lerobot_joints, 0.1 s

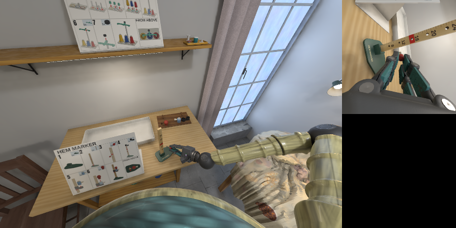R joints 84 46 52 132 -38 33 54, 545 27 131, 47 81 -35, 65 -5 76, 12. Torso joints 763. Camera 133 7 818, 74 7 -67, 9 -100 0
{"j1.pos": 84.1, "j2.pos": 46.3, "j3.pos": 51.8, "j4.pos": 131.8, "j5.pos": -37.6, "j6.pos": 33.3, "j7.pos": 54.3, "grip.pos": 11, "t1.pos": 763.2}

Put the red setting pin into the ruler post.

{"j1.pos": 74.9, "j2.pos": 47.9, "j3.pos": 57.2, "j4.pos": 133.7, "j5.pos": -42.9, "j6.pos": 40.7, "j7.pos": 60.7, "grip.pos": 0, "t1.pos": 763.3}
